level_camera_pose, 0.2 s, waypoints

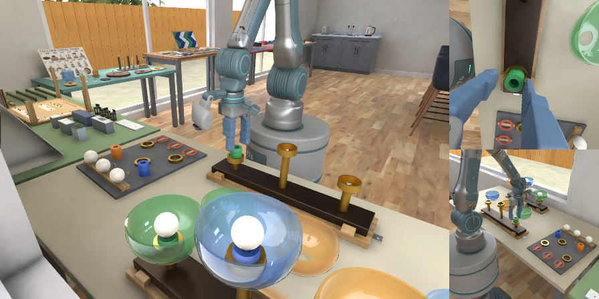R 25 355 743, 0 100 1, -74 1 -67, 48. Base. Camera 484, 0 44 90, 100 -1 0
R506589436500600501426501433048 B500500500

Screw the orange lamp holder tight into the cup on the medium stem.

R503578437500600501430501428048
